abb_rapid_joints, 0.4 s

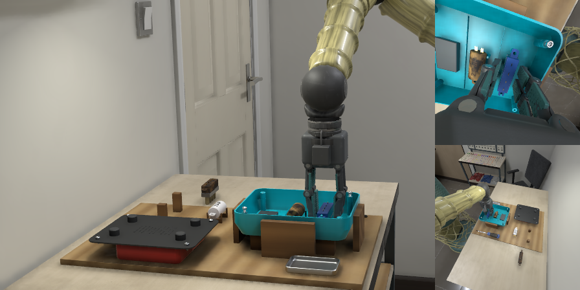R joints 128 23 62 123 -64 -64 -1, 536 41 934, 0 0 -100, -100 7 0, 35. Torso joints 527. Base. Camera 394 1362 1339, 25 -95 -20, -97 -25 -4
MoveAbsJ [127.8,22.7,62.1,122.9,-64.1,-63.7,-0.9], vmax, fine, tool0;
g_MoveTo 35.3;
Set_torso [527.1];
Set_base [0.0,0.0,0.0];

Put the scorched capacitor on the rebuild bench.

MoveAbsJ [129.1,23.1,62.6,122.5,-62.4,-64.6,-1.0], vmax, fine, tool0;
g_MoveTo 38.4;
Set_base [-0.1,0.1,0.0];
